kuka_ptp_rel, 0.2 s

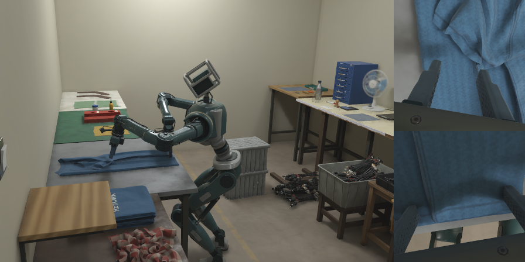R joints 105 -13 -98 103 -78 75 -94, 242 140 818, -1 2 -100, 45 -89 -3, 105. L joints 86 69 -73 96 81 -91 34, 501 411 884, 26 5 -96, 16 -99 -1, 46. Torso joints 244. Base. Camera -256 2297 1639, 14 -95 -29, -99 -15 2

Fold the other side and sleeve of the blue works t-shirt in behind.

R: PTP_REL {A1 -0.06, A2 -0.02, A3 -0.11, A4 0.01, A5 -0.09, A6 -0.09, A7 0.03}
R: GRIP(105.3)
L: PTP_REL {A1 0.68, A2 -0.65, A3 -1.80, A4 -3.46, A5 1.21, A6 2.73, A7 -9.00}
SET_torso({t1 0.9})
